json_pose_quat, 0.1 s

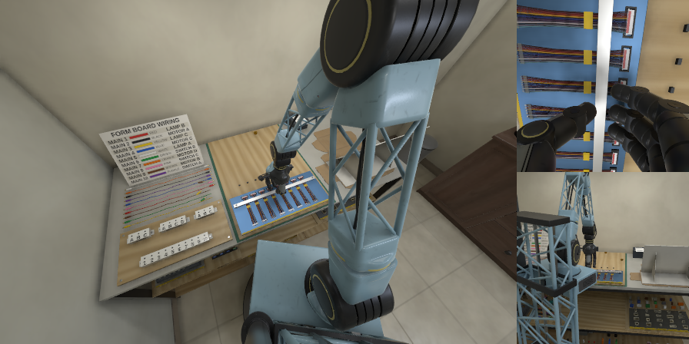R 481 175 70, 0 1 -100, 87 49 1, 16, tips 0 -21 176, 30 19 178, 0 18 178, -30 19 178. Base. Head 7 54. Camera 13 212 828, 59 7 -81, 12 -99 0
{"arm": {"position": [0.481, 0.175, 0.070], "rotation": [0.001, -0.507, -0.862, -0.004], "gripper": 0.016, "thumb": [0.000, -0.021, 0.176], "index": [0.030, 0.019, 0.178], "middle": [0.000, 0.018, 0.178], "ring": [-0.030, 0.019, 0.178]}, "base": [0.000, 0.000, 0.000], "head": [0.118, 0.938]}

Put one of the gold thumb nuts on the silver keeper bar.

{"arm": {"position": [0.481, 0.175, 0.074], "rotation": [0.001, -0.507, -0.862, -0.003], "thumb": [0.000, -0.021, 0.175]}}
